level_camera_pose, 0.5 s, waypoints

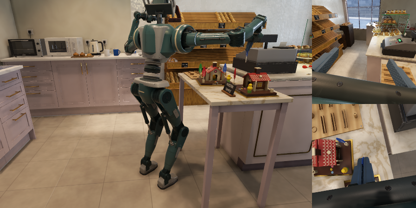R 653 112 1461, -5 88 47, 99 -1 11, 1. L 32 -127 1986, 94 12 33, 30 24 -92, 110. Base. Camera 1226, 0 34 94, 100 1 0
R663528615495588547599499511001 L508468747594512533530524408110 B500500500

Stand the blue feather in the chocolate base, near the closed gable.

R671530567495588547599500511000
